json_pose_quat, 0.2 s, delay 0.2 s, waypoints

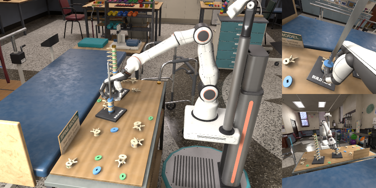R 654 111 112, 6 34 -94, 97 -26 -4, 25, tips 24 34 155, 24 98 156, 9 63 95, -14 58 83, -31 59 75. Base. Camera 225 1431 903, 15 -87 -48, -98 -18 0
{"arm": {"position": [0.654, 0.111, 0.112], "rotation": [0.118, -0.783, -0.597, -0.125], "gripper": 0.025, "thumb": [0.024, 0.034, 0.155], "index": [0.024, 0.098, 0.156], "middle": [0.009, 0.063, 0.095], "ring": [-0.014, 0.058, 0.083], "little": [-0.031, 0.059, 0.075]}, "base": [0.000, 0.000, 0.000]}

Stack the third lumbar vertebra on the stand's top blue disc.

{"arm": {"position": [0.656, 0.107, 0.140], "rotation": [0.120, -0.780, -0.601, -0.123], "gripper": 0.028, "thumb": [0.022, 0.031, 0.157], "index": [0.023, 0.102, 0.159], "middle": [0.009, 0.062, 0.105], "ring": [-0.014, 0.058, 0.090], "little": [-0.030, 0.056, 0.083]}, "base": [0.000, 0.001, 0.000]}
